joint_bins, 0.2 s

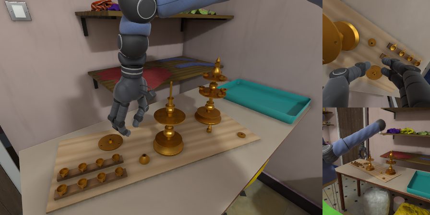R joints 119 25 -111 113 -68 17 69, 705 -22 159, 8 8 -99, -31 95 5, 27, tips 0 -26 176, 15 24 178, -15 24 178. Torso joints 570. Camera 282 136 478, 73 -48 -49, -55 -84 2

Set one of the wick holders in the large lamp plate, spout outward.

123 120 128 122 124 128 157 49 128 128 128 128 128 128 128 128 128 128
